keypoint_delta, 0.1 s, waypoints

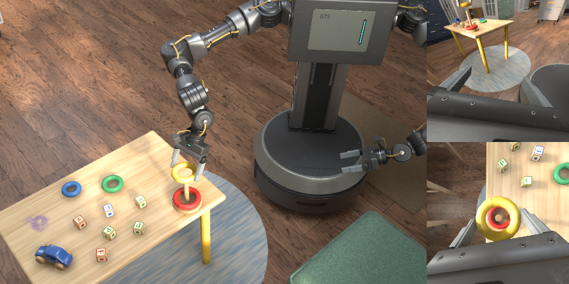R -102 1269 1164, -27 90 -35, -79 0 61, 94. L 496 1389 1315, -94 33 7, 18 31 93, 110. Camera 1896, 0 70 72, 100 0 0

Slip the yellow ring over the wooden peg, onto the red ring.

R500504500492499507509499493 L499500499501501501501500501
